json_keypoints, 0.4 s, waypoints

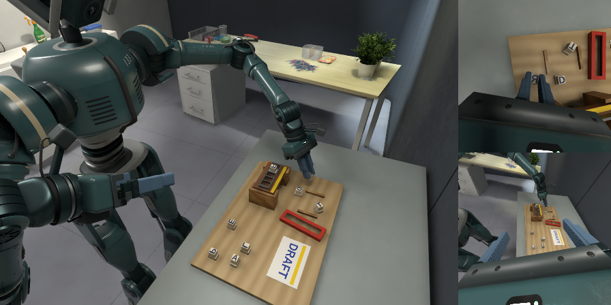R 383 -205 343, 18 88 -44, 93 -1 37, 110. L 591 256 58, 47 -18 -86, -35 -94 0, 15. Base. Camera 691 -448 675, -38 69 -61, 89 46 -4
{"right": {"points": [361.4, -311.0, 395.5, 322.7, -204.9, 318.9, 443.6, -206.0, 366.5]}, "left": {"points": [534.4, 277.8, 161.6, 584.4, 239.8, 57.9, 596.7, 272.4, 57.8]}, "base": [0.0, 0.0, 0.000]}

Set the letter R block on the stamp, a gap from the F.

{"right": {"points": [361.2, -311.1, 395.5, 322.5, -205.0, 318.9, 443.4, -206.1, 366.6]}, "left": {"points": [516.6, 254.9, 235.3, 568.5, 226.1, 130.5, 574.1, 245.4, 129.9]}, "base": [-0.1, -0.1, 0.000]}
